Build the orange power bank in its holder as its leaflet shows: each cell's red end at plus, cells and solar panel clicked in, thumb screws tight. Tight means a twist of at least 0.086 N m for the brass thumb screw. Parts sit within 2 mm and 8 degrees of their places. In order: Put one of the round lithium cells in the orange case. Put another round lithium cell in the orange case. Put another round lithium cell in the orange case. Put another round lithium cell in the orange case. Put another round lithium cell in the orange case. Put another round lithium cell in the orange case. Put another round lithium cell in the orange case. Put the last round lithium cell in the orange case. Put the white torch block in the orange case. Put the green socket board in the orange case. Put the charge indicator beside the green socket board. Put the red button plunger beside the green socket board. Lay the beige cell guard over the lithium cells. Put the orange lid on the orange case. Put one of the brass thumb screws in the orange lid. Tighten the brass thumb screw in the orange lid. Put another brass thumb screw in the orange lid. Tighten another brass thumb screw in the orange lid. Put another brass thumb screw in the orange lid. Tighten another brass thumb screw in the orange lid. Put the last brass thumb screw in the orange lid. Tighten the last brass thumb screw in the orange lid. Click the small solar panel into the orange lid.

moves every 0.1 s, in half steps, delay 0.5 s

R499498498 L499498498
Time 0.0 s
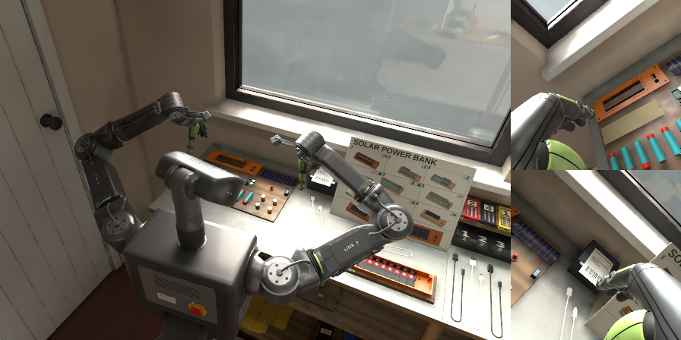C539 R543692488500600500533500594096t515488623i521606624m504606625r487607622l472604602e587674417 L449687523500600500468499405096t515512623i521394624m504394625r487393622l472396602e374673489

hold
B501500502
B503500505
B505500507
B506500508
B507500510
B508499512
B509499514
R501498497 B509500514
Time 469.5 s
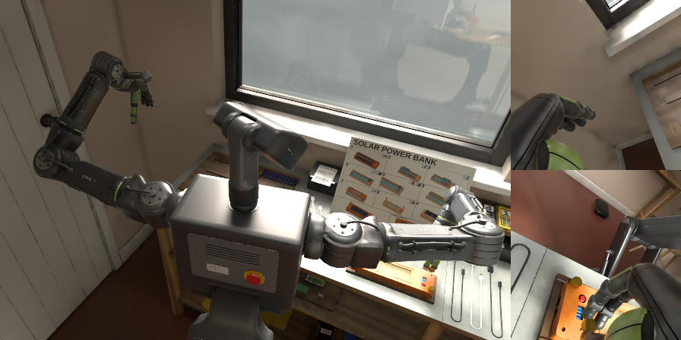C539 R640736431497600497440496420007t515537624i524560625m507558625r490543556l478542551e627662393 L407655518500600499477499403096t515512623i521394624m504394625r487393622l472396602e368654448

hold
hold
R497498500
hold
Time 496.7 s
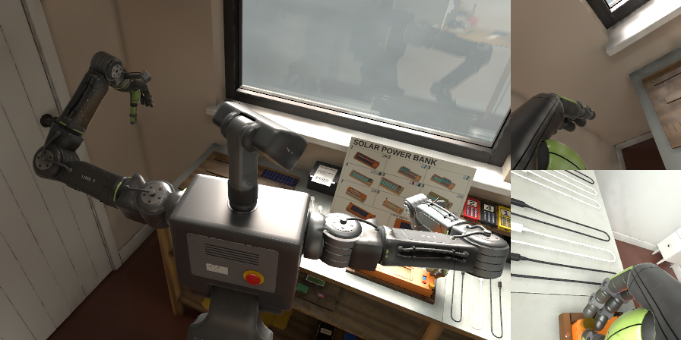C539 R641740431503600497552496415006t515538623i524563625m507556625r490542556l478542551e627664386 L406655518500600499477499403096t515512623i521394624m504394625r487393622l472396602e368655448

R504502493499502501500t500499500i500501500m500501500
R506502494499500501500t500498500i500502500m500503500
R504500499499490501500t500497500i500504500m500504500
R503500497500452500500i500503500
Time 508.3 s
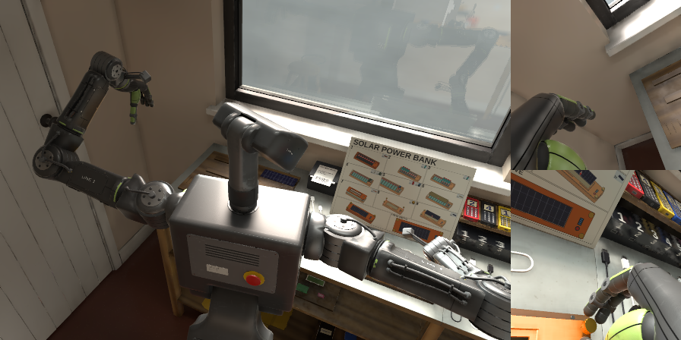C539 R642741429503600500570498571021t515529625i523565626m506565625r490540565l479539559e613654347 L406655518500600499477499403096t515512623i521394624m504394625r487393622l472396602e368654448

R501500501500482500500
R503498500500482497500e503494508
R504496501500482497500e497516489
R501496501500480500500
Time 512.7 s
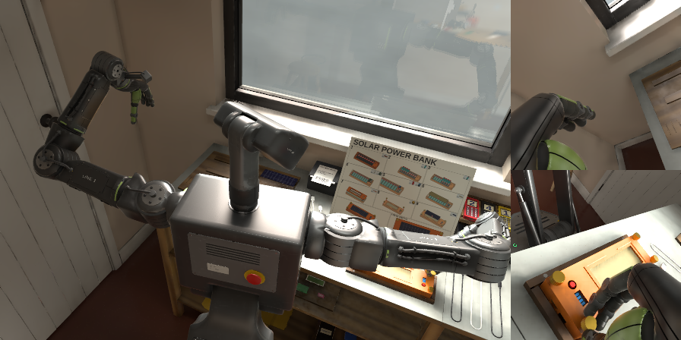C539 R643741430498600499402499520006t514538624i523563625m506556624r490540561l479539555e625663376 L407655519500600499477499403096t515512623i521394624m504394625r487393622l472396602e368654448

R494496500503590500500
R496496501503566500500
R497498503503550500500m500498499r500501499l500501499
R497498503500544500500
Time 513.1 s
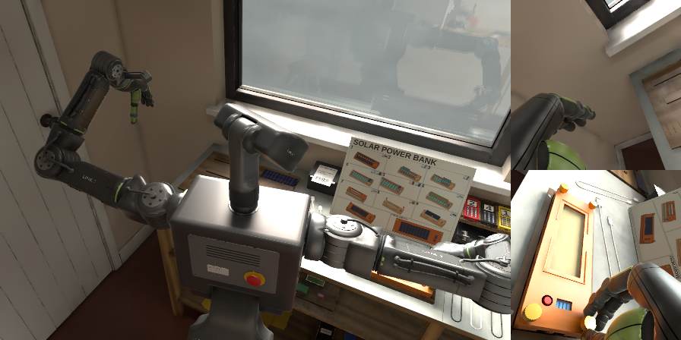C539 R643742429499600500445499583006t515538624i523563625m507555625r491541558l479540552e619660356 L407655518500600499477499403096t515512623i521394624m504394625r487393622l472396602e368655448

R497498503500542500500t502508497m501500500r500501499e504446521
R497498503501534499500t502507498m500501500r500501499
R496498504503524500500t502506498i500496499e507454532
R490498504501516504500r500501500e500490506
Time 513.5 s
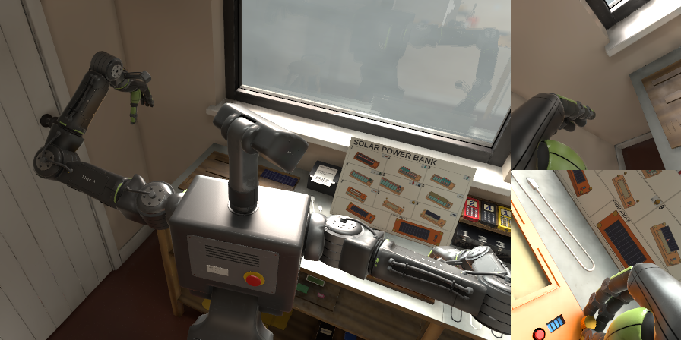C539 R642742429500600501501499600005t515539624i523563625m506555624r490541557l478541552e614653350 L407655518500600499477499403096t515512623i521394624m504394625r487393622l472396602e368655448

R493496504500516503500t503507498e491520475
R494496506500516500500t504509497m500498499
R496494507501518499500t504510497i499495499
R496494507500518500500
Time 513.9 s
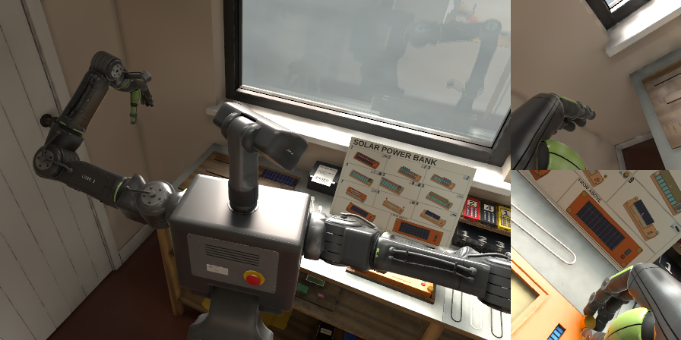C539 R642741428502600501529499596006t515539624i523563625m506555624r490543556l478542551e615642356 L407655518500600499477499403096t515512623i521394624m504394625r487393622l472396602e368655448

R497494509500516500500
R497494509501516499500e497516492
R497494509501518499500
R497494509500518500500
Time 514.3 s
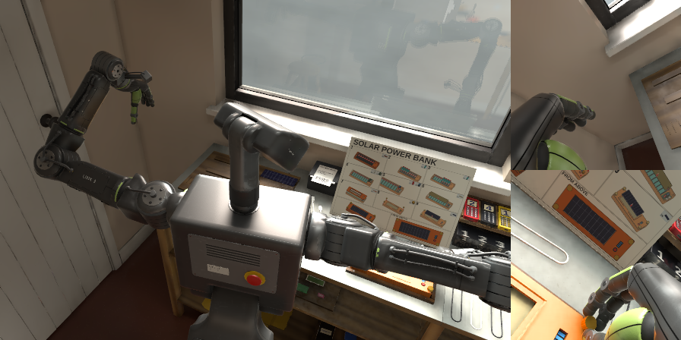C539 R642741428501600501540499591006t514539624i524563625m506556624r490543556l478542551e614647350 L407655518500600499477499403096t515512623i521394624m504394625r487393622l472396602e368655448

R497494509500522500500t505511496
R496494510500550500500
R496494513501582501500
R497492514503598500500
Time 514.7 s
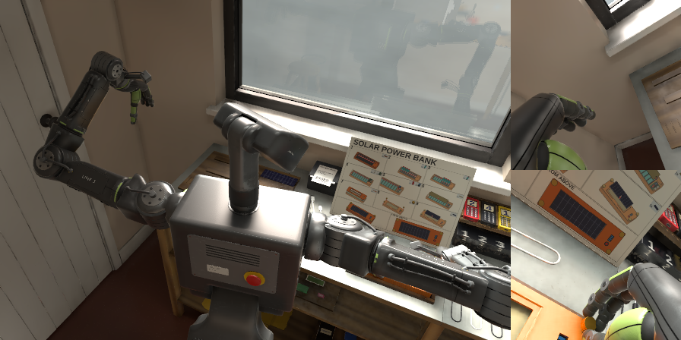C539 R642741429502600501552498585006t513538624i524562625m506555624r490543556l478542551e613651348 L407655518500600499477499403096t515512623i521394624m504394625r487393622l472396602e368655448

R497492514501604499500
R499494516500604497500t506512496m501500500
R499494516499604499500
R500494514500604500500
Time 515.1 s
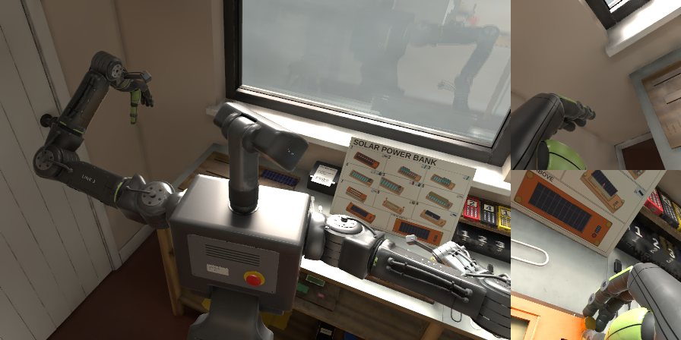C539 R642741429502600500575499566006t513538624i524562625m506555624r490543556l478542551e614658348 L407655518500600499477499403096t515512623i521394624m504394625r487393622l472396602e368655448

R503494514500604500500
R504494513499606499500
R504494510499600499500
R504494507500566500500
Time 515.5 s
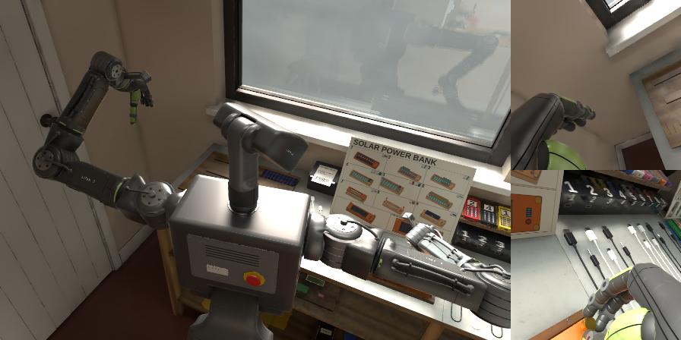C539 R641741430503600500600497495006t514538624i524562625m506555624r490543556l478542551e622662365 L406655518500600499477499403096t515512623i521394624m504394625r487393622l472396602e368655448

Rt505509497i498494498m500497499
R504494504500504500500
hold
R506494506
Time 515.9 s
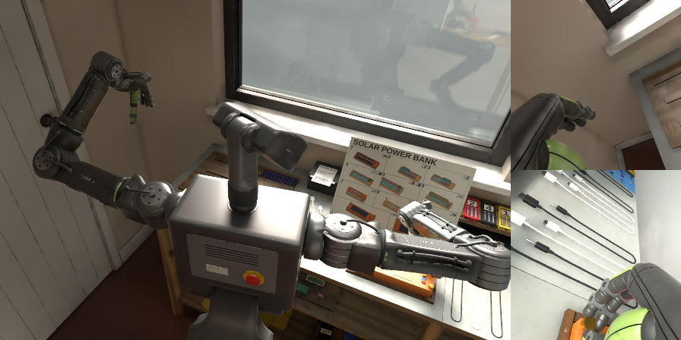C539 R641741431503600498568496426006t514538624i524563625m506556624r490543556l478542551e626664384 L406655518500600499477499403096t515512623i521394624m504394625r487393622l472396602e368655448

hold
R506494503t503506498i500495498m500498499
R506498497500500500500t501501500i500499500m500499500
R504500493t500498500i500502500m500502500
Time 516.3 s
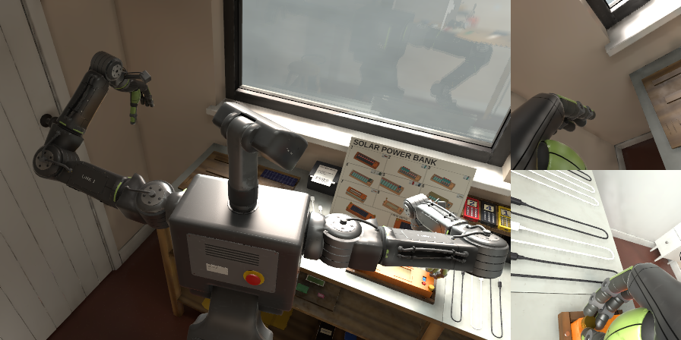C539 R641741431503600497552496414006t515539624i523564625m506557625r490543556l478542551e627664386 L406655518500600499477499403096t515512623i521394624m504394625r487393622l472396602e368655448

Rt500497500i499504500m500505500
R506500497500484500500t500496500i500505500m500506500
R503500497499440501500i500501500
R499498496499402501500i500497500
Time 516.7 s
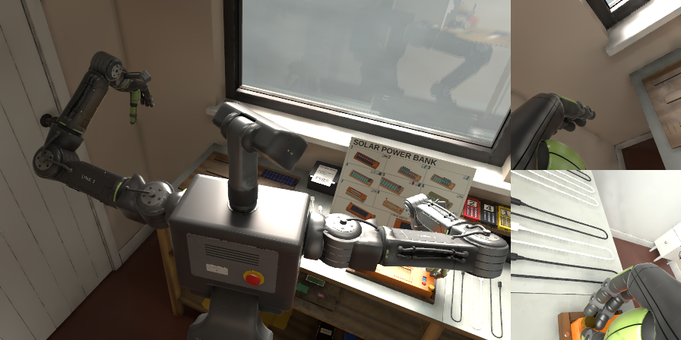C539 R641741431503600497552496415007t515539624i523564625m506557625r490543556l478542551e627664386 L406655518500600499477499403096t515512623i521394624m504394625r487393622l472396602e368655448

R497496494500386500500t500498500m500502500e478494405
R499496496500384500500t500497500i500497500r500500503l500499501e468496390 Le500504503
R499498496500384500500
R500498497500382500500t500498500i501500500r500497506l501498505
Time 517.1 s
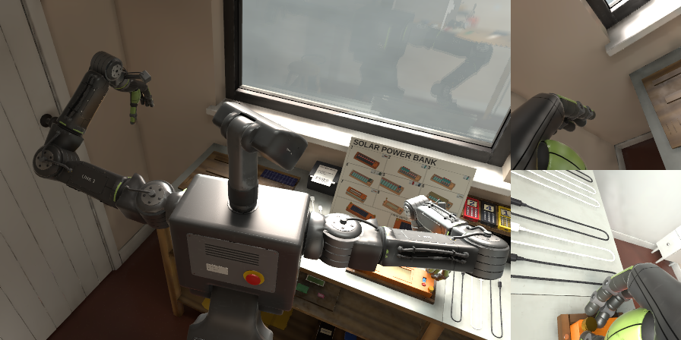C539 R642741430503600497560496420016t515534624i523568625m506562625r490543556l478542551e626664382 L406655519500600499477499403096t515512623i521394624m504394625r487393622l472396602e368655448

R501498496500382500500r500499504l501499504e447474406
R503498497500392500500t500499500r500500503l501498504
R503498497503420500500r500500502l501498503
R503498500503444500500r500500502
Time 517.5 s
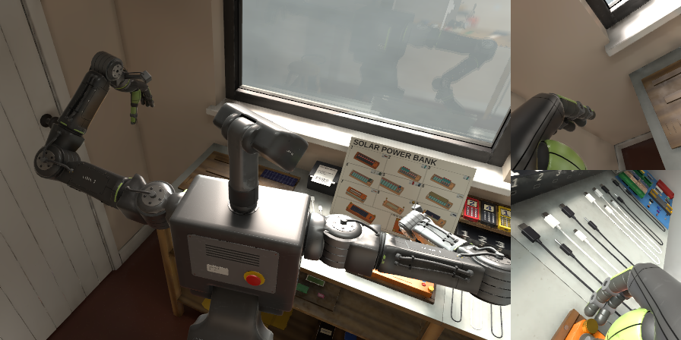C539 R642741430503600499600497492017t515532624i523564625m506564625r490543557l478541551e620662360 L406655518500600499477499403096t515512623i521394624m504394625r487393622l472396602e368655448

R503498500501456501500l500500502
R501498501501458501500r500500502e506462517
R501498501500458500500e510458527
R501498501500466500500r500499501l500500501
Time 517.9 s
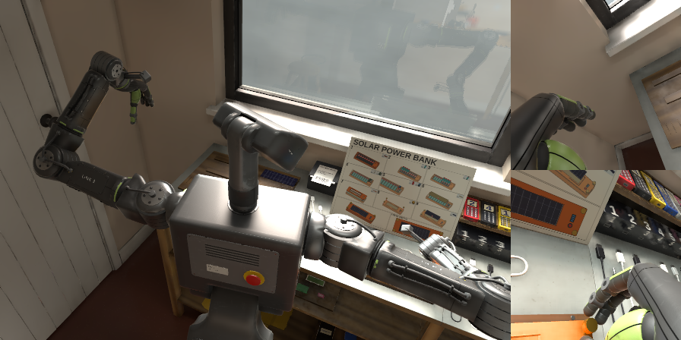C539 R642742429503600500574498567019t515530624i524564625m506564625r490542562l479539556e613656347 L406655518500600499477499403096t515512623i521394624m504394625r487393622l472396602e368655448

R504500501501476499500r500499501e510464530
R504500501500482497500
R503498500499484499500e500508497
R500498500500482500500e497522486
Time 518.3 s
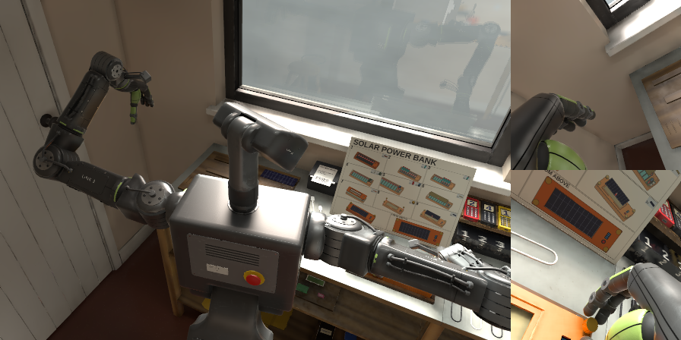C539 R642741429502600501547498588019t515530624i524565625m506564625r490541565l479539558e614647350 L406655518500600499477499403096t515512623i521394624m504394625r487393622l472396602e368655448

R500498500500480500500
R500498503500480500500
R500498503500482500500
R501498501500482500500
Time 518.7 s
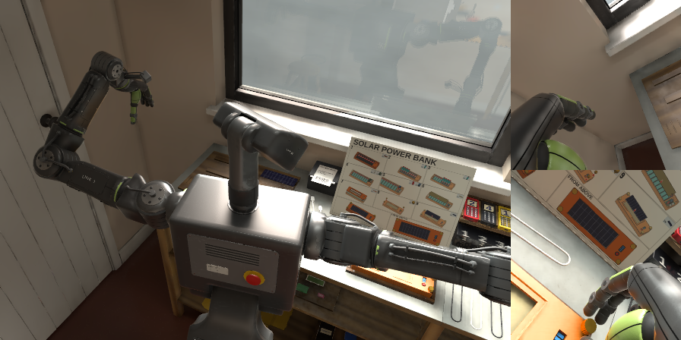C539 R643741429502600501530498596019t515530624i524565625m506564625r490540566l479538559e615644354 L406655518500600499477499403096t515512623i521394624m504394625r487393622l472396602e368655448

R500498500499482499500
R500498500499482499500
R501498501500482500500
R501500501499472501500
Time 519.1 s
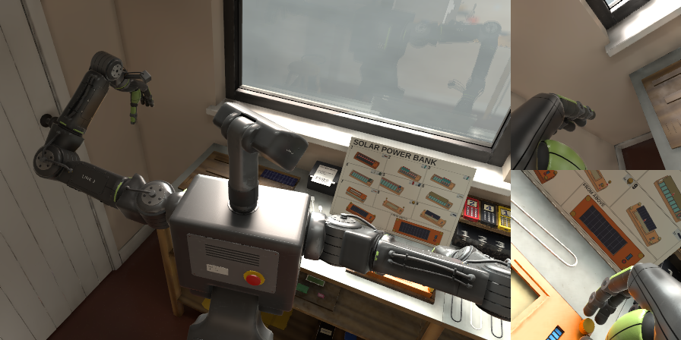C539 R643741429502600502516498599019t515530624i524565625m506564625r490540566l479538559e614650350 L406655518500600499477499403096t515512623i521394624m504394625r487393622l472396602e368655448

R500500503497440500500
R501498504499410499500
R501498507500394500500
R501500507497386500500
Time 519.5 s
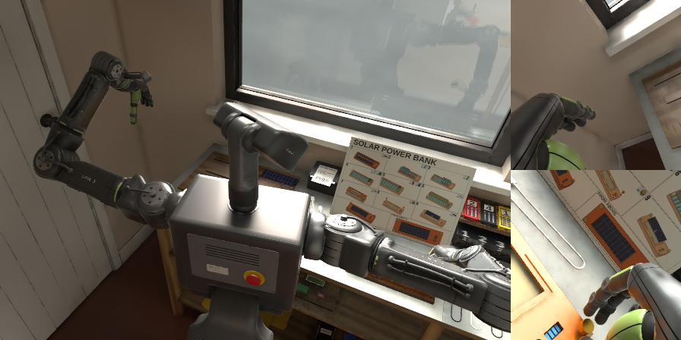C539 R643741429502600502502498600019t515530624i524565625m506564625r490540566l479538559e614655349 L406655518500600499477499403096t515512623i521394624m504394625r487393622l472396602e368655448

R499502507497382500500
R496502507497384500500
R494502506497384500500
R496502504496386499500
